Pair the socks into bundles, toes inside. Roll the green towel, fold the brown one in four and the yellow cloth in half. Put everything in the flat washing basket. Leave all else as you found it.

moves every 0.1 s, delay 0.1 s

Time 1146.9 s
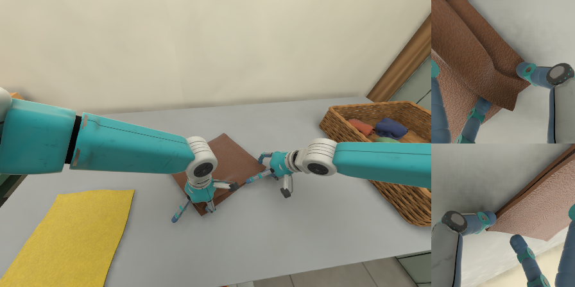C546 R542615333464582545449443564026t500481623i594500611m500520624r404500608e603529267 L490617302500600499563499422042t500527623i592500612m500473623r406500610e442518272 E493546

R501494497498500498500 L498494500t500499500m500501500r497500497
R502490496496500497500t500498500m500502500 L495491501r498500498
R503488495496500497500 L494489503t500496498i501500499m500506498
R503488494495501496500t500497500m500503500 L495490503t500496500i501500499m500503500
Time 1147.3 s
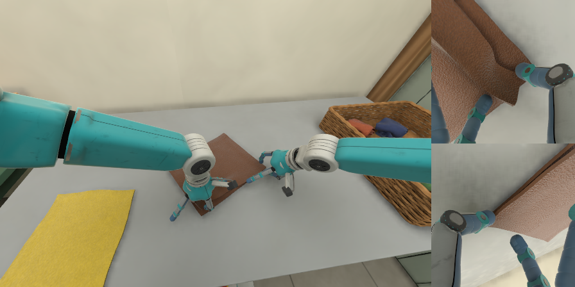C546 R543612332467585541447447566029t500479623i594500611m500521624r404500608e605527268 L488614303500600499563500422038t500526623i596500609m500475623r406500611e439516274 E493546

R502486494494503495500 L496493502t500496499i499500500m500505499
R500484494493505495500t500497500m500503500e503492508 L495497501t500491497i497500503m500512495r500500499
R499484494493507495500 L494499501t500499500i501500499m500501500r497500497
R499484495493507495500t500497500m500503500 L495500501t500494498i499500501m500509497r498500498
